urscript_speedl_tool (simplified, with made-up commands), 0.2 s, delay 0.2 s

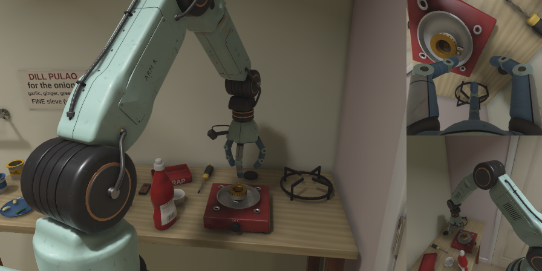R 92 485 873, 0 100 0, 30 1 95, 65, tips 0 -41 146, 36 20 146, -35 20 146. Base. Camera 598, -2 40 92, 100 5 0

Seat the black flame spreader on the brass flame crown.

speedl(in_tool([-0.015, 0.200, 0.077, -0.02, -0.01, -0.24]), a=5)
rq_move(137)
set_thumb([0.000, 0.000, 0.000])
set_index([0.000, 0.000, 0.000])
set_middle([0.000, 0.000, 0.000])
set_base([0.000, 0.000, 0.00])
